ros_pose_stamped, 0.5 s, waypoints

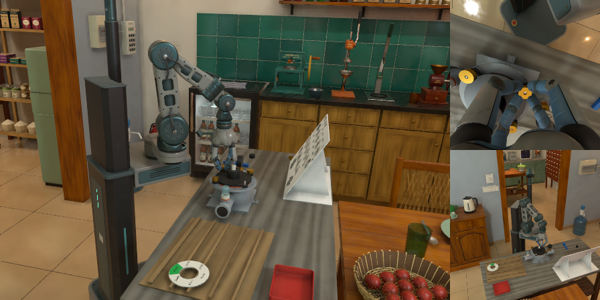R 218 -232 119, 0 -1 -100, 97 22 0, 20, tips 0 -19 157, 20 0 157, 0 19 157, -19 0 157. Base. Camera -637 -1403 705, 56 76 -34, 81 -58 3
pose: {position: {x: 0.2179, y: -0.2322, z: 0.1190}, orientation: {x: 0.623, y: 0.782, z: -0.003, w: 0.001}}
gripper: {position: 0.0196}
thumb: {thumb_x: 0.0000, thumb_y: -0.0192, thumb_z: 0.1574}
index: {index_x: 0.0196, index_y: 0.0000, index_z: 0.1573}
middle: {middle_x: 0.0000, middle_y: 0.0194, middle_z: 0.1573}
ring: {ring_x: -0.0193, ring_y: 0.0000, ring_z: 0.1571}
base: {forward: 0.0000, left: 0.0000, turn_left: 0.000}

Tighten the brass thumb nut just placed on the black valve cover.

pose: {position: {x: 0.2190, y: -0.2306, z: 0.1190}, orientation: {x: 0.954, y: 0.300, z: -0.001, w: 0.002}}
gripper: {position: 0.0049}
thumb: {thumb_x: 0.0000, thumb_y: -0.0084, thumb_z: 0.1525}
index: {index_x: 0.0051, index_y: 0.0000, index_z: 0.1504}
middle: {middle_x: 0.0000, middle_y: 0.0044, middle_z: 0.1502}
ring: {ring_x: -0.0063, ring_y: 0.0000, ring_z: 0.1504}
base: {forward: 0.0002, left: 0.0000, turn_left: 0.000}
